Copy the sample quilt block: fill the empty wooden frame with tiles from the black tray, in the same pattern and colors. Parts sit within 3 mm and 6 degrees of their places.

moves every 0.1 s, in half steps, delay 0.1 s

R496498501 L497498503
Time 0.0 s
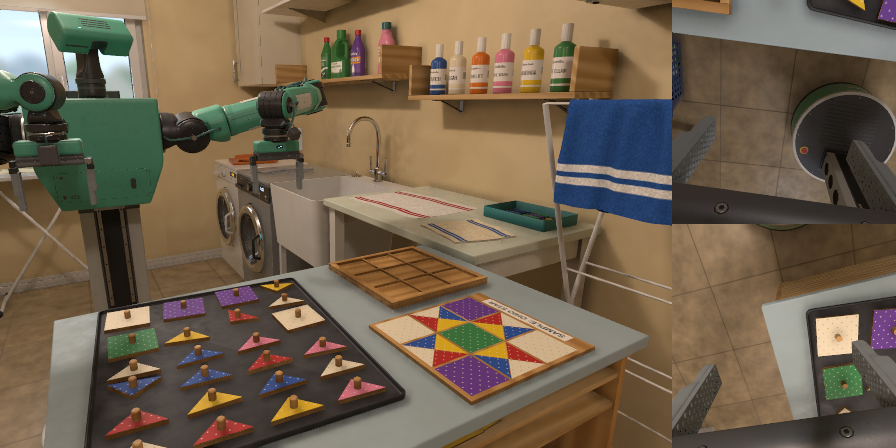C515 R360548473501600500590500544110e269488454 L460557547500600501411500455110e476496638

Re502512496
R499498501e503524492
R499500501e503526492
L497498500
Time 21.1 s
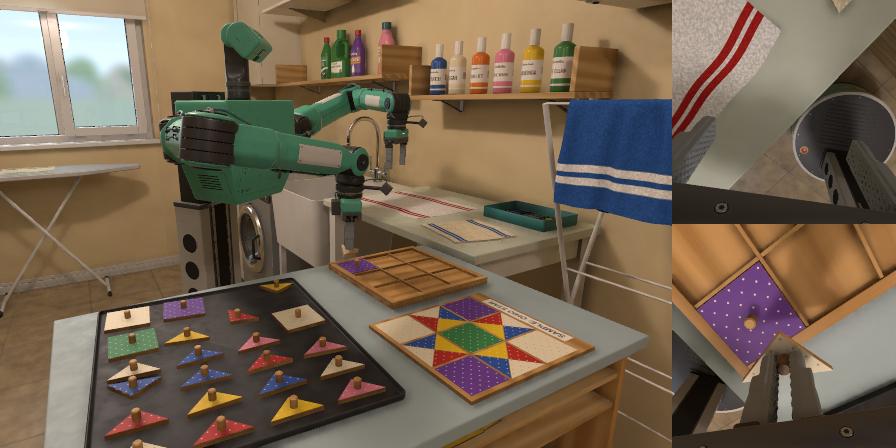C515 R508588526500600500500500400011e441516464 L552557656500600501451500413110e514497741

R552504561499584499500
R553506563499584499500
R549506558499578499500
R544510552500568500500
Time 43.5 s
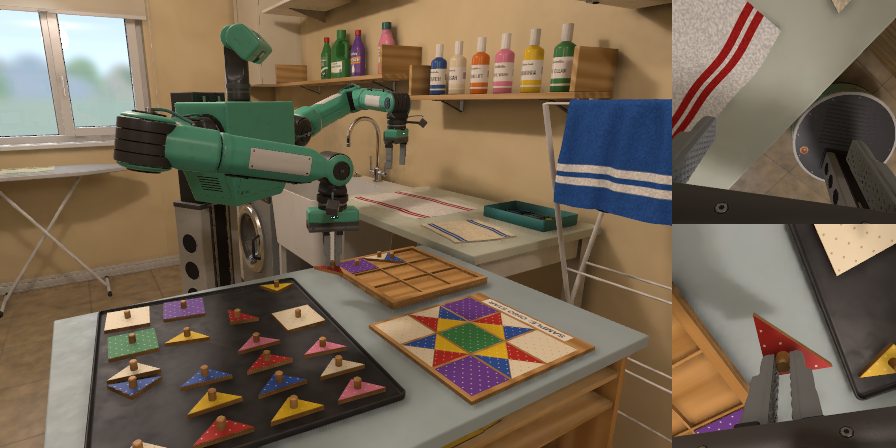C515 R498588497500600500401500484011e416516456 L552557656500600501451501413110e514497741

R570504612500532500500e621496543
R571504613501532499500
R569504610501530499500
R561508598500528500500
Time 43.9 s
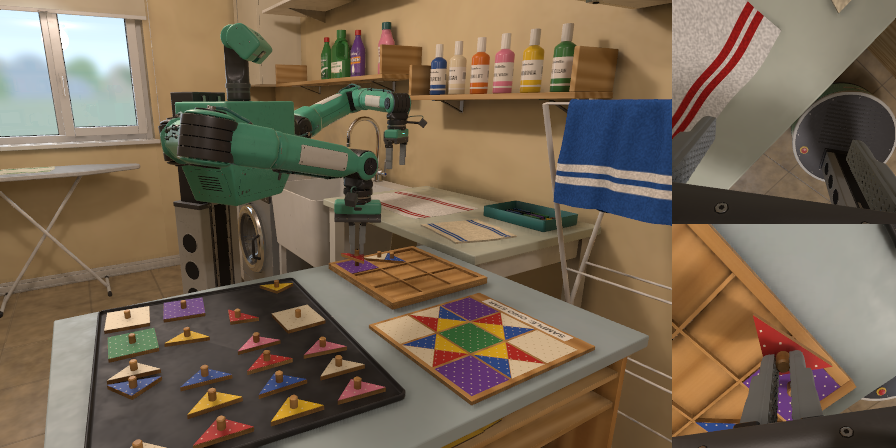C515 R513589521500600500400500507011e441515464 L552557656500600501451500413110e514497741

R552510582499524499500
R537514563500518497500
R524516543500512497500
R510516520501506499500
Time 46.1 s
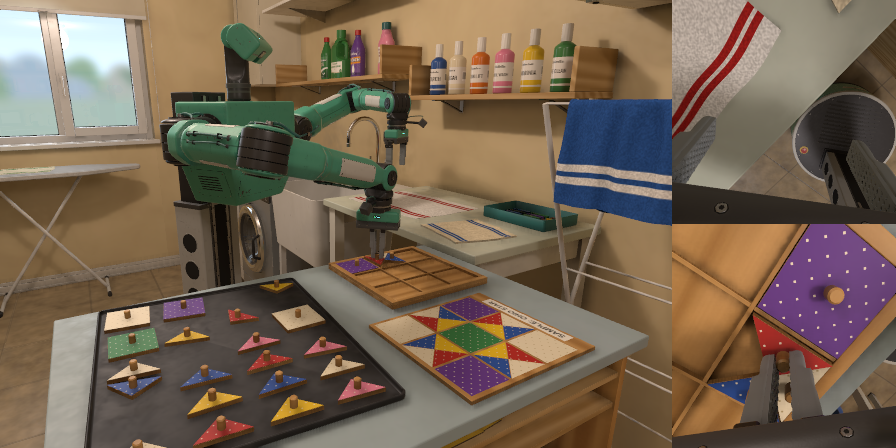C515 R526601542500600500404500527011e462523478 L552557656500600501451500413110e514497741

R496504498
R496506498
hold
R496500498
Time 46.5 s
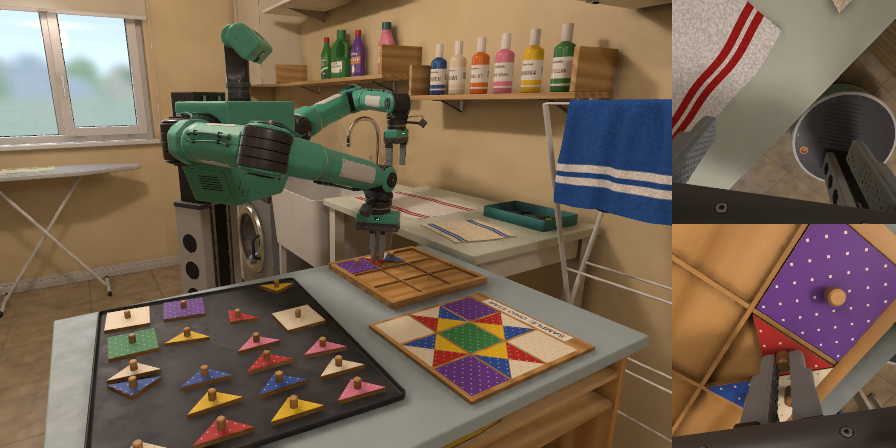C515 R526602541500600500404500527011e462522478 L552557656500600501451500413110e514497741

hold
hold
R497500500500500500511
hold
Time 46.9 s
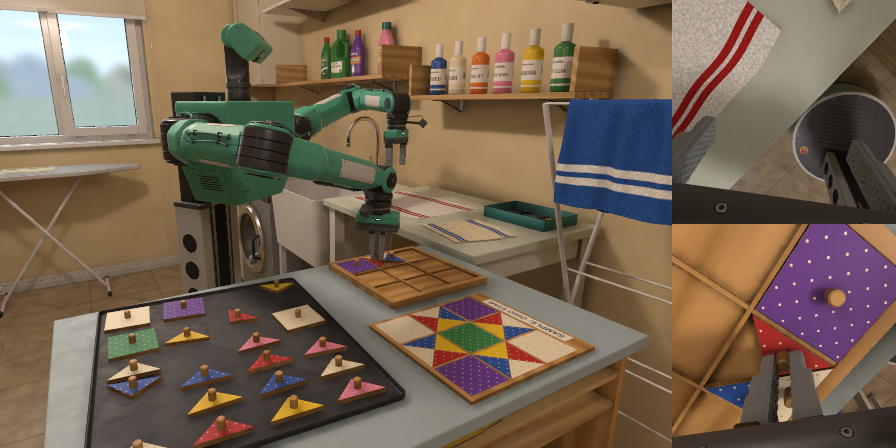C515 R526602541500600500404500527011e462522478 L552557656500600501451500413110e514497741

hold
hold
R497494500
R497478500
R496462498500500500509
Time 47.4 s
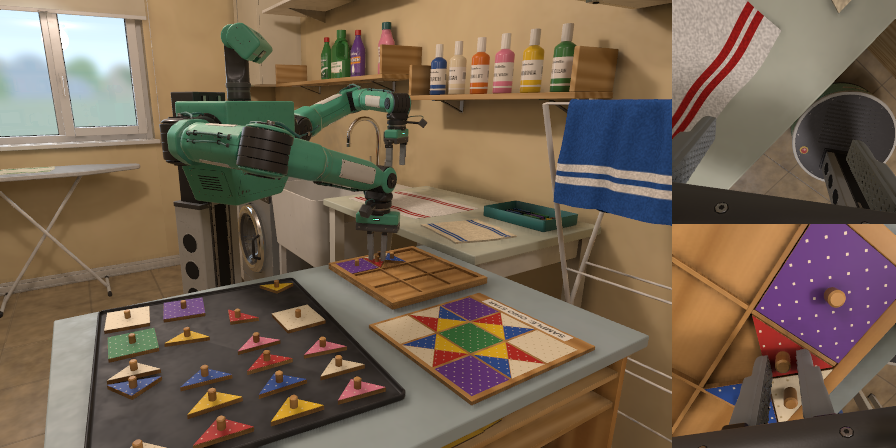C515 R526602541500600500404500527022e462522478 L552557656500600501451500413110e514497741

R487458488500498500500
R472464474500496500500
R452470455500492500500
R436478440500490500500
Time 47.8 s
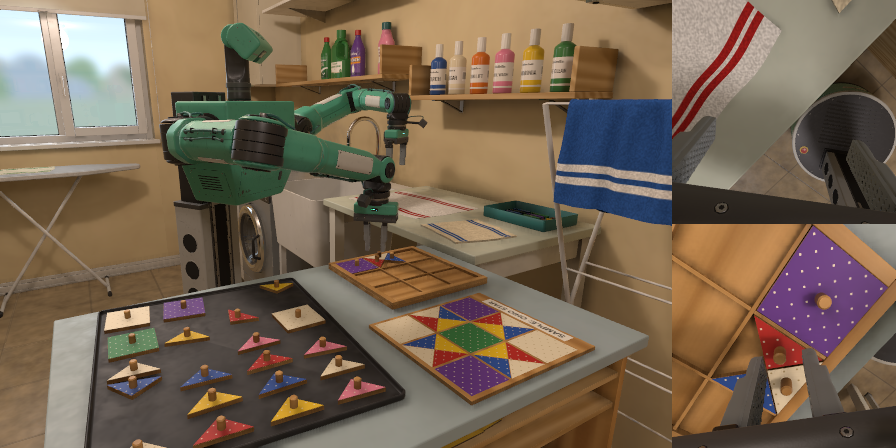C515 R523594539500600500403500526031e459518475 L552557656499600501451500413110e514497741

R419484424500488500500
R409488415500486500500
R403490409500484500500e379490445
R403494409501484501500
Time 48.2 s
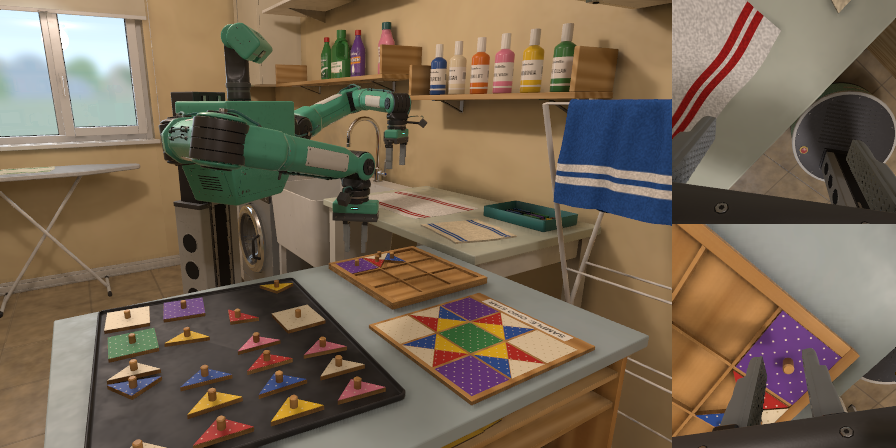C515 R508591524500600500402501517031e440516463 L552557656499600501451500413110e514497741

R405494411501484501500
R403496412501484501500
R405496411500484500500e365504481
R403496409499484501500e366504491
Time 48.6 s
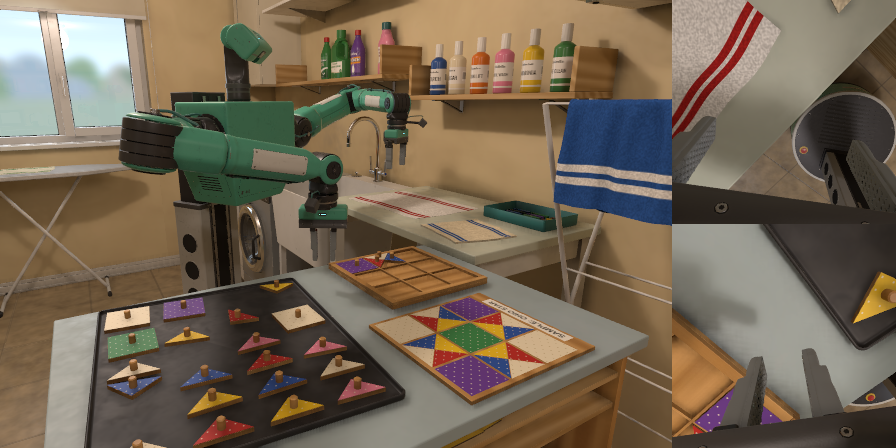C515 R489590505500600501400500506031e412517455 L552557656500600501451500413110e514498741

R405498411499484501500e367512501
R405502411500484500500e365516510
R406502409500486500500
R405500411500486500500
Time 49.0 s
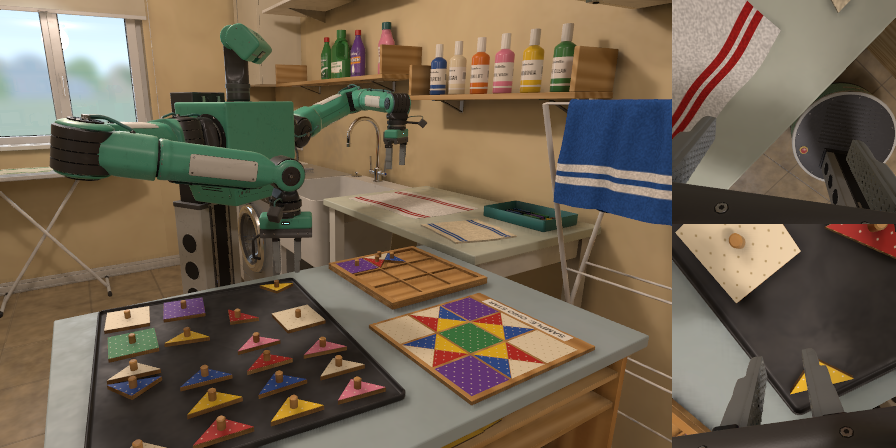C515 R469590486501600500400501494031e382519455 L552557656499600501451500413110e514498741

R405504411499484501500
R405504411499484501500
R405506411500484500500
R407506414500484500500
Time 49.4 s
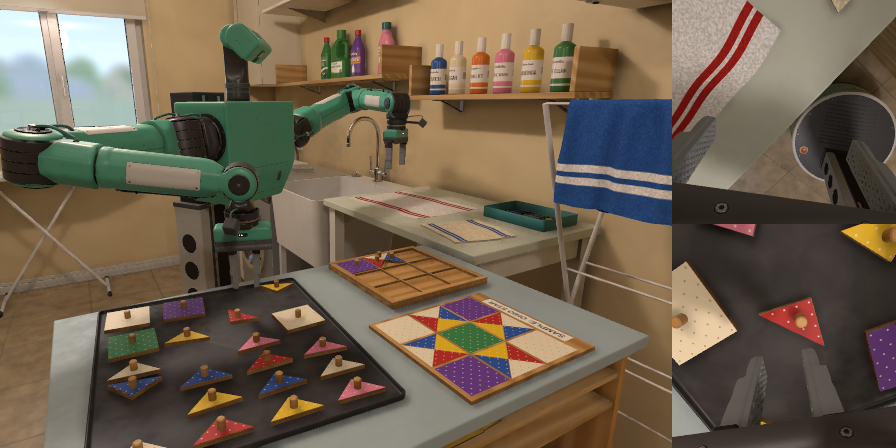C515 R450591467500600500401500483031e357523461 L552557656500600501451500413110e514497741

R417510421499486501500
R429514432499488501500
R448518450499492501500
R464522465500494500500e484510515
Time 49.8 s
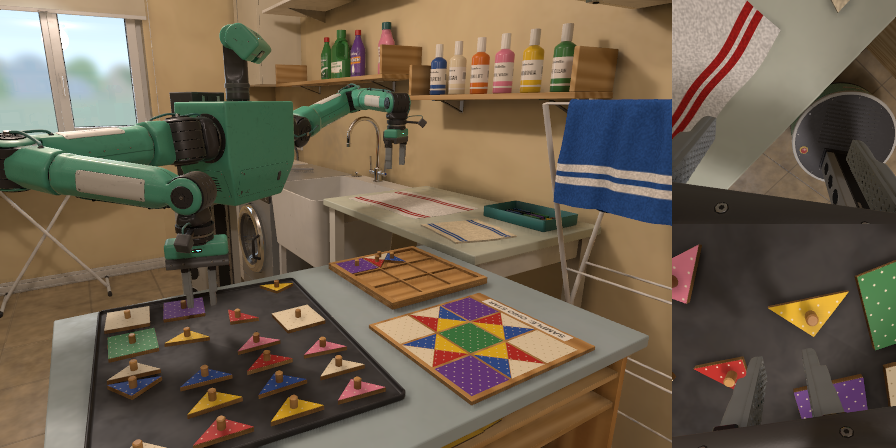C515 R432593450500600500404500473031e342526470 L551557656500600501451500413110e514497741

R481522485
R493516495
hold
hold
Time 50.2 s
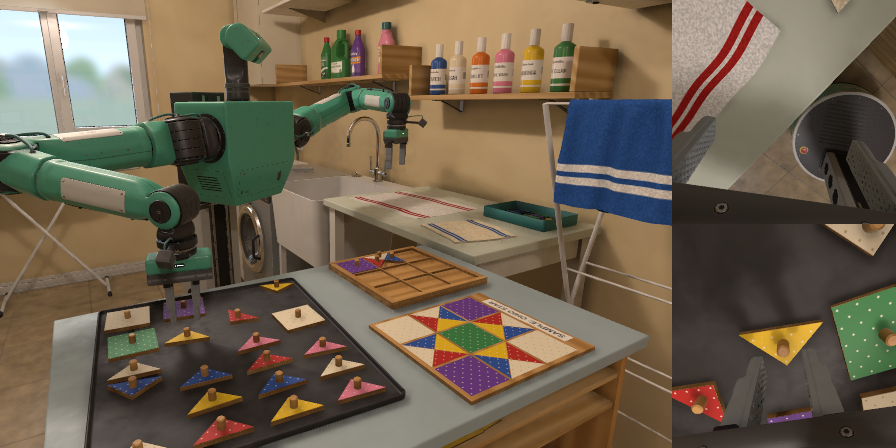C515 R427598445500600501405501470031e339527472 L552557656500600501451500413110e514497741

hold
R499498501
hold
R500500503
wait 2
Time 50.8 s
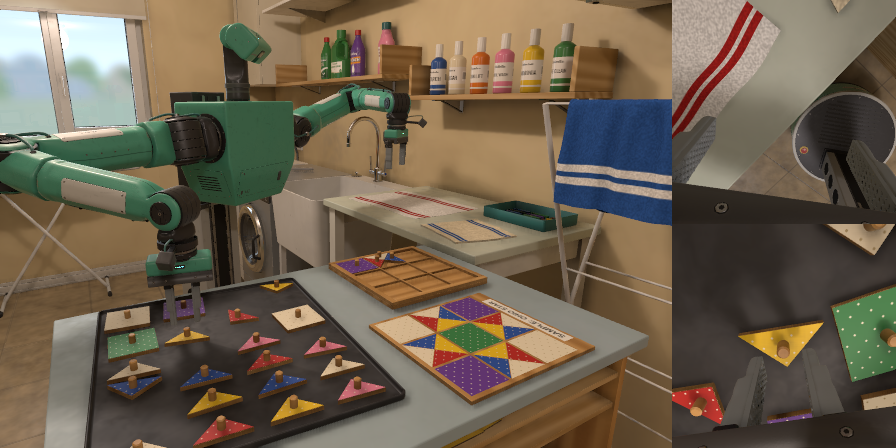C515 R427598445500600500404500470031e339527472 L552557656500600501451500413110e514497741

hold
R499514501
R499528501
R499528501
R497520500499500501469
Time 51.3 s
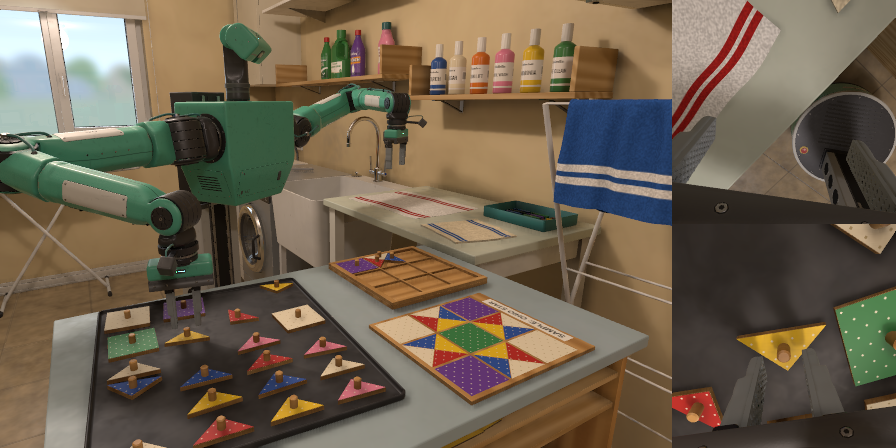C515 R428601445500600500404500470031e340527471 L552557656500600501451500413110e514497741

R499510501
hold
hold
R499494501
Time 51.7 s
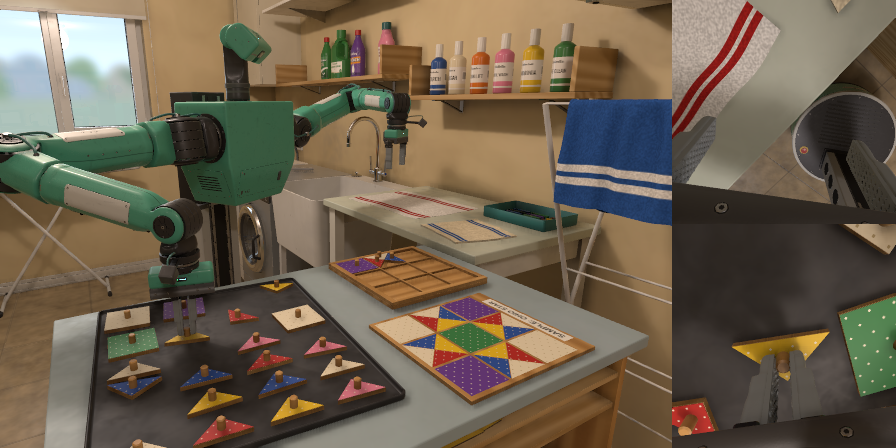C515 R427604445500600500404500470011e341527471 L552557656500600501451500413110e514497741

R500472500
R501450501
R513442512
R527448527500498500500
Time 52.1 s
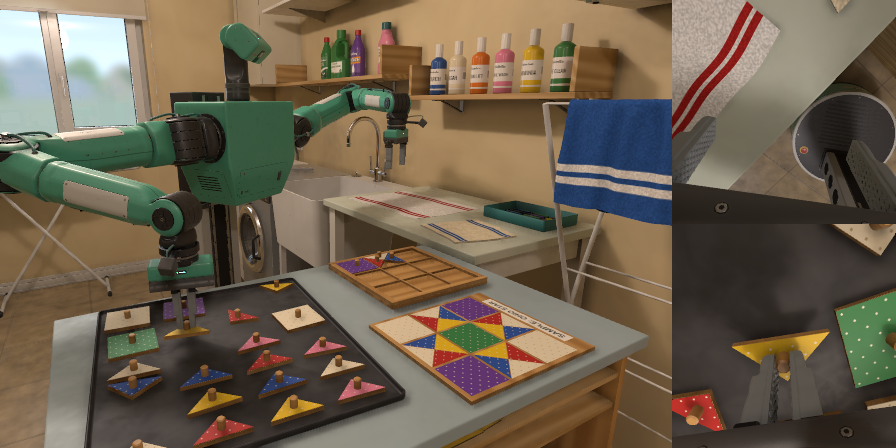C515 R428599445500600500404500470011e340527471 L552557656500600501451500413110e514497741

R547460544500496500500
R565472558500496500500
R584482573500494500500
R594488585500494500500
